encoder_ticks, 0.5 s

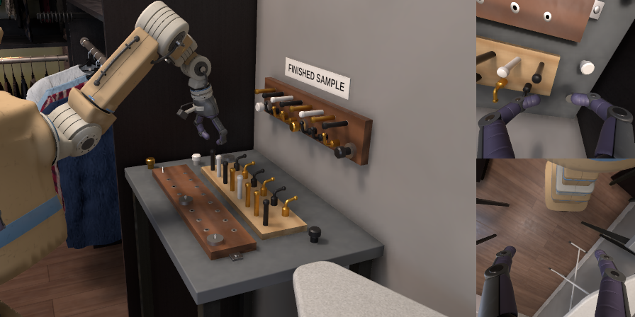R joints 161 5 -117 89 -76 68 75, 324 -123 1105, 0 0 -100, 0 100 0, 126, tips 0 -74 146, 0 74 147. L joints 156 33 74 99 50 29 98, 69 722 950, 7 24 -97, -97 26 0, 44, tips 0 31 130, 0 -30 131. Torso joints 381. Base. Camera 919 -323 1423, -55 75 -36, 81 59 1
3884,2104,712,3060,1178,2816,2900,126,0,-74,146,0,74,147,3821,2422,2886,3179,2619,2373,3167,44,0,31,130,0,-30,131,381,0,0,2048

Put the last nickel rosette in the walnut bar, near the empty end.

3885,2104,709,3059,1178,2818,2897,126,0,-74,146,0,74,147,3889,2648,3001,2787,2427,2584,3670,44,0,30,130,0,-31,130,381,0,0,2048
